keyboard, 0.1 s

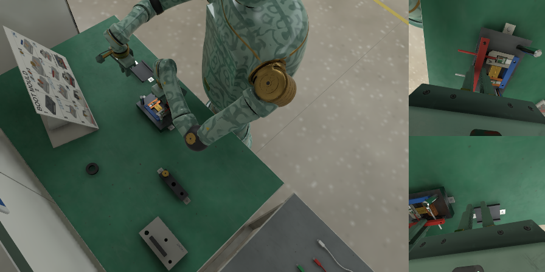R -232 1049 772, 1 100 1, -72 0 70, 18. L -56 1097 674, 1 100 0, -73 0 -68, 13. Base. Camera 1162, 9 90 42, 99 -10 0

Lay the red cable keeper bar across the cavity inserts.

L> f2 x13
